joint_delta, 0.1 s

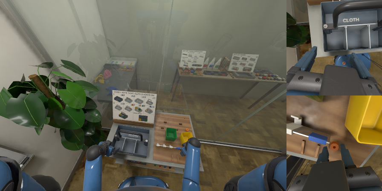R joints 26 -10 98 0 -88 -48, 337 -340 93, 0 0 -100, 38 -92 0, 36. L joints 11 -29 134 10 -82 -35, 346 229 238, 42 -9 -90, -39 -92 -9, 94. Torso joints 815. Base. Camera 112 0 994, 71 0 -71, 0 -100 0

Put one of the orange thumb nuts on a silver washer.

R500503470500530500500 L501500500500500499500 B500500500
